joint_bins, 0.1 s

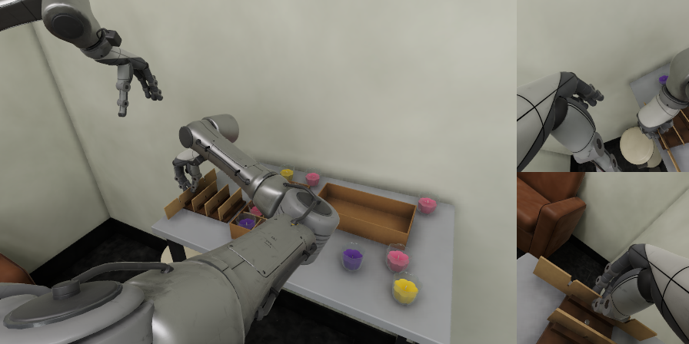R joints 63 24 -50 88 77 -65 -18, 670 76 847, 1 8 -100, 16 98 9, 3, tips 17 41 134, 26 61 135, 6 59 135, -11 44 71. L joints 103 62 -72 98 -99 81 -120, 631 135 1114, 0 0 -100, -100 0 0, 104, tips 9 10 133, 25 -112 135, 6 -113 135, -11 -113 131. Torso joints 628. Base. Camera 46 -390 1339, 80 31 -52, 33 -94 -6

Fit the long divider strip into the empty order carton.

128 128 128 128 128 128 128 0 127 125 128 128 127 128 129 131 128 128 128 128 128 128 128 128 128 128 128 255 128 128 128 128 128 128 128 128 128 128 128 128 128 128 128 128
